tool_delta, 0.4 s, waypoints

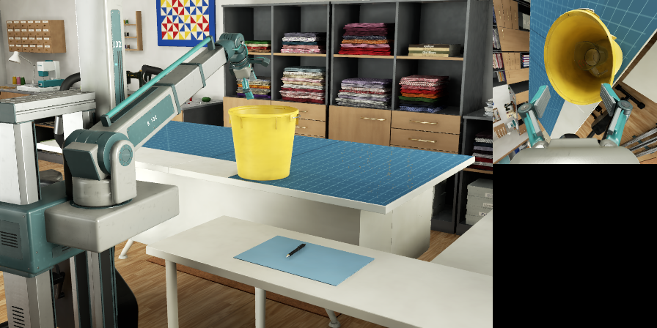R 18 237 2301, 31 76 58, -12 63 -77, 85. Base. Camera 747, 0 22 97, 100 1 0

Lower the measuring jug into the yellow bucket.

R494504487508502500500 B500500500
